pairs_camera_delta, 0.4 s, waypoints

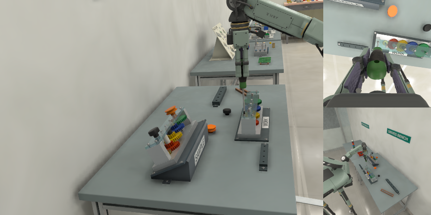R 291 -135 1218, 12 94 32, 15 -33 93, 33. Base. Camera 568, -11 -94 -32

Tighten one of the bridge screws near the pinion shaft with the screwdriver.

position x=+1 y=-4 z=-3 rotation rx=-2.4 ry=-19.6 rz=-6.3 grip=-32 | base forward=+0 left=+0 turn_left=+0.0
